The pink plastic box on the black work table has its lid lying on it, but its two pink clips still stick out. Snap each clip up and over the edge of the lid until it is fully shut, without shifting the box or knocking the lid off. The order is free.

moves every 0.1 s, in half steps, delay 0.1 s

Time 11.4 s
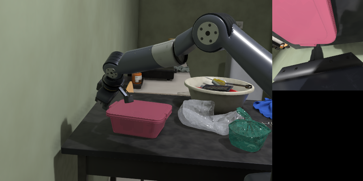C515 R476596550483579559453546425000e550518471

hold
hold
R502486499498498501500
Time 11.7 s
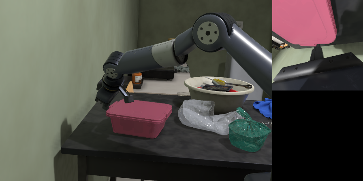C515 R476596550483579559453546425000e550517470

R499470498498498501540
R503452497497498503540
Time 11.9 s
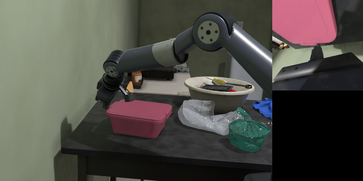C515 R476594550483580558453545424000e550517470

R508442491497496505540
R523432486496496506540
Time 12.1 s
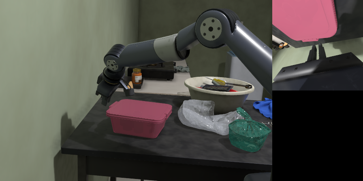C515 R476588550481580557453544423015e551515470

R535432478495496504540
R546438472496496506540
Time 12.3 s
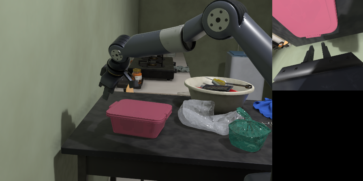C515 R479581548478581555454541422033e555509468

R553448468496496506540
R559456468495496504540
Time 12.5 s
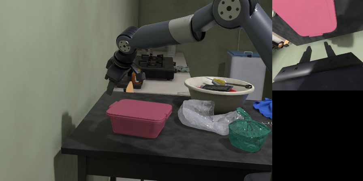C515 R485574544475581553454539420055e563499464

R556464467495496504540
R551474469495496504540
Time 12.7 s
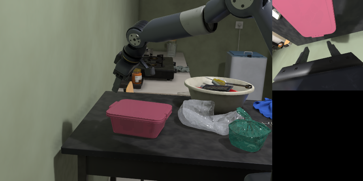C515 R490571541474581552455537419069e566496462

R544482473497496503537
R537488479497498503500
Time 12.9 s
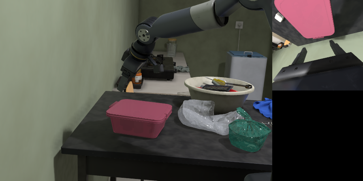C515 R496568537471582550456535417091e574489458

R530490484496498501500
R516494491
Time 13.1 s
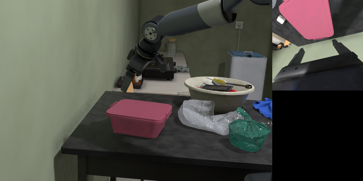C515 R499567535470582549456534417109e577487457

hold
hold
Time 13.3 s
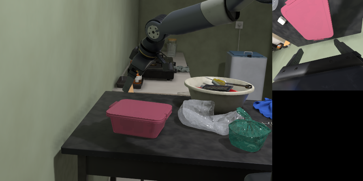C515 R500567535470582548457533416110e577487456

hold
hold
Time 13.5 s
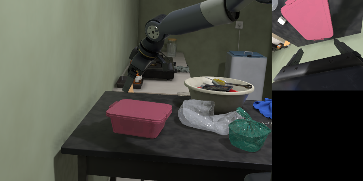C515 R499567535470582548457533416110e577487456

hold
hold
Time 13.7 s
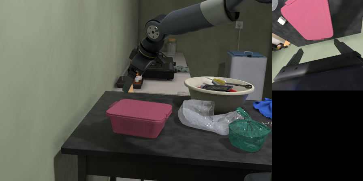C515 R499567535470582548457533416110e577487456

hold
hold
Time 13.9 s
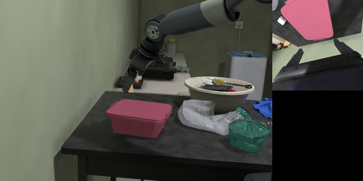C515 R499567535470582548457533416110e577487456

done
